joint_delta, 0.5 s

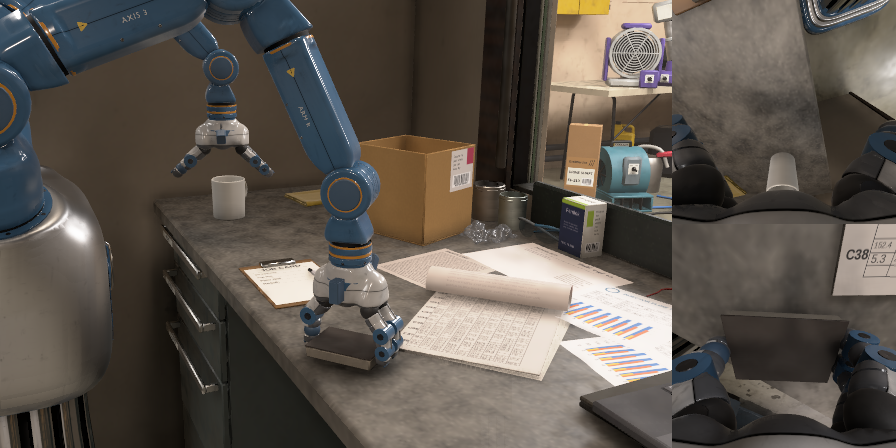R joints -9 63 -37 98 33 25 13, 477 -272 29, 1 1 -100, 62 -79 0, 96, tips 0 -61 116, 15 58 118, -15 58 118. L joints 23 37 8 103 -38 41 -2, 462 311 156, -1 0 -100, -97 24 1, 115, tips 0 91 100, 15 -91 103, -15 -90 104. Torso joints 251. Camera 65 -1131 464, 40 88 -27, 91 -41 1

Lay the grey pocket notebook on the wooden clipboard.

R362468441546517549640485t500510501i500492501m500493501 Lt500500500i500500500m500498498
